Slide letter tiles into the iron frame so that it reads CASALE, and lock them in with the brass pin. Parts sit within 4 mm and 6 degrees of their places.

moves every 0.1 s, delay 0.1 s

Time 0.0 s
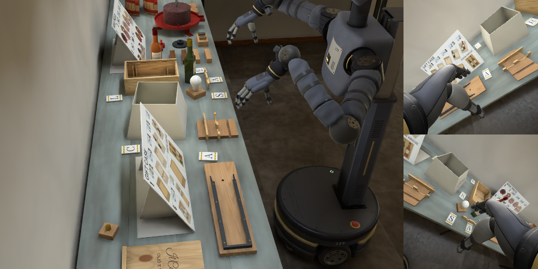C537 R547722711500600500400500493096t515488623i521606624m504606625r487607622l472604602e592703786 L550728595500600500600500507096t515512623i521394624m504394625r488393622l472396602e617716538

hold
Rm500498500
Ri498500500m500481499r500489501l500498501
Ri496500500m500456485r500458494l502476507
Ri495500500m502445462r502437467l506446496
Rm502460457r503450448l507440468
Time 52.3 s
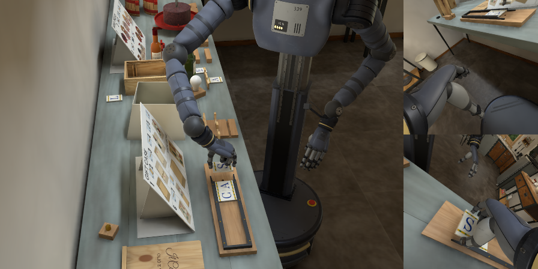C537 R520778568501600499599499511048t515504624i515588626m506545563r490543556l478542551e474696629 L608797601470595509529501596096t515512623i521394624m504394625r488393622l472396602e683707658

R498524515
R499518506
R500512502
R501507500
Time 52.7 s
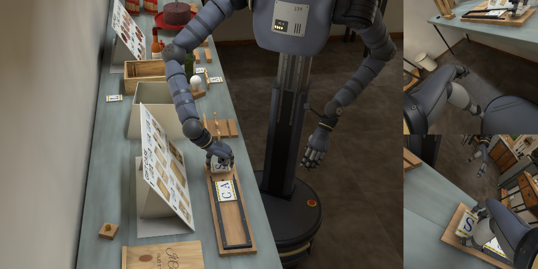C537 R519786572501600500599499511048t515504624i515588626m506545563r490543556l478542551e476699631 L608797601470595509529501596096t515512623i521394624m504394625r488393622l472396602e683707658

Rt501513500i500487499
R500499500t500505500i500496500
R499498500500501500500t500499500i500501500
R499498500t500498500i501502500
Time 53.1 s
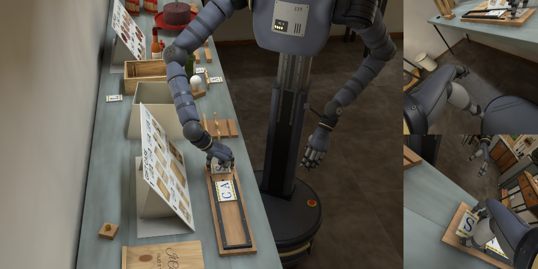C537 R520787572501600500599499510049t515503624i515590625m506545563r490543556l478542551e476700631 L608797601470595509529501596096t515512623i521394624m504394625r488393622l472396602e683707658

R500499500500500500500t500497500i500503500
Rt500496500i500504500
Rt500494500i500506500m500499505r500500503l500498504
Rm500498507r500499504l500499503
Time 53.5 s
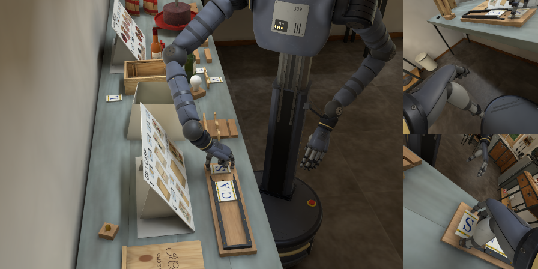C537 R520786572501600500599499510055t515499624i515594625m506545563r490543556l478542551e476699631 L608797601470595509529501596096t515512623i521394624m504394625r488393622l472396602e683707658

Rm500499507r500498507l501498506
R500500501i500501500m500500506r500499504l501499504
R499500510r500501503l500500503
R499501519m500500503r500500502l500500502
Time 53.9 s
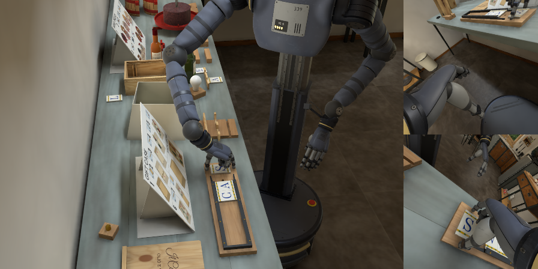C537 R520786572501600500599499510060t515495624i515598625m506543572r490541563l478539557e475699632 L608797601470595509529501596096t515512623i521394624m504394625r488393622l472396602e683707658

R503501521r500500502
R509500519500500501500
R517500514r500499501l501500501
R524501507r500499501
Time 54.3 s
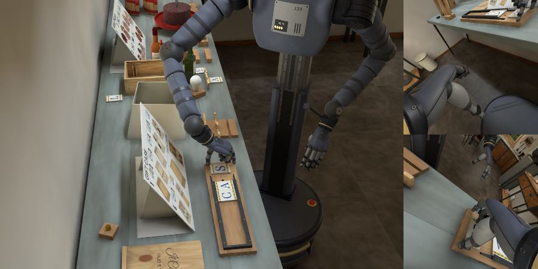C537 R523787582500600500599500510060t515495624i515598625m506543574r490541565l478539559e472699637 L608797601470595509529501596096t515512623i521394624m504394625r488393622l472396602e683707658

R523501498
R518500490
R511500482
R506500475
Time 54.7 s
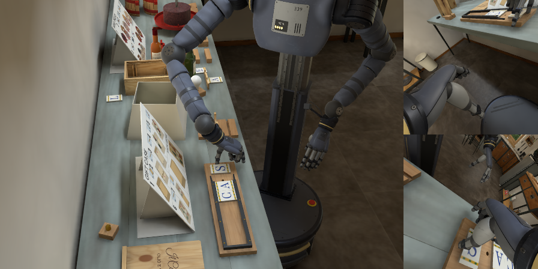C537 R531787578500600500599500510060t515495624i515598625m506543574r490540566l479539559e476701633 L608797601470595509529501596096t515512623i521394624m504394625r488393622l472396602e683707658

R504499471t499501500
R503499471
R503500472
R503500473
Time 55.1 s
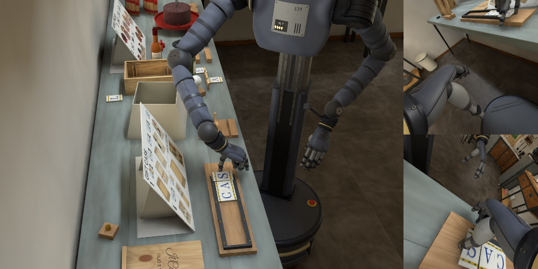C537 R533787566500600500599500510060t516496624i515598625m506543574r490540566l479539559e483702623 L608797601470595509529501596096t515512623i521394624m504394625r488393622l472396602e683707658

R503500476
R502500481
R501500489t498500501
R501500496t497500501
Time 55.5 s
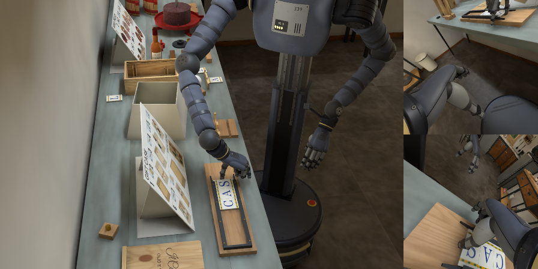C537 R534787558500600500599500510060t516496624i515598625m506543574r490540566l479539559e489702617 L608797601470595509529501596096t515512623i521394624m504394625r488393622l472396602e683707658

R500500499
hold
Rt498501499
Rt498501499
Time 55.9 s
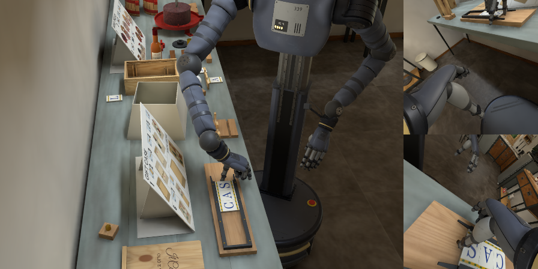C537 R534787557500600500599500510060t515496625i515598625m506543574r490540566l479539559e490702617 L608797601470595509529501596096t515512623i521394624m504394625r488393622l472396602e683707658

R500498500
R500490501t498500499
R499481504
R496479514500502500500t500499500
